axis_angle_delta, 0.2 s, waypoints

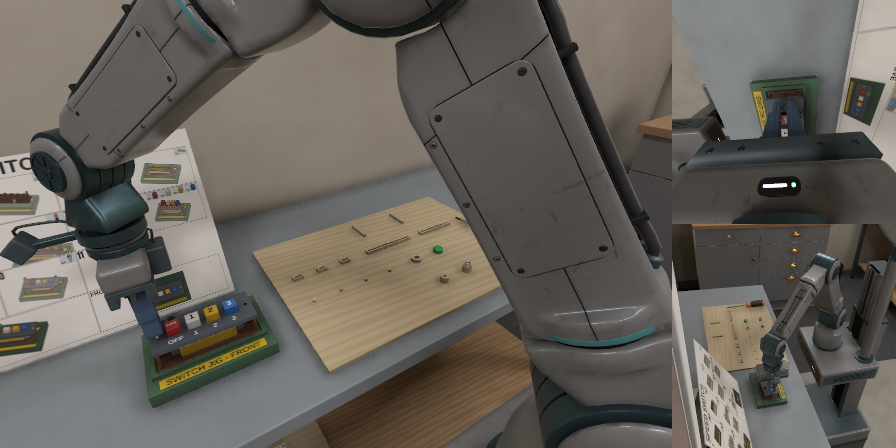R 439 336 933, -4 0 -100, 100 -1 -4, 8. Camera 14 280 1270, 77 -41 -49, -49 -87 -4

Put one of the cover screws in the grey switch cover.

position: 0.0 0.0 -0.5; gripper: 0.0
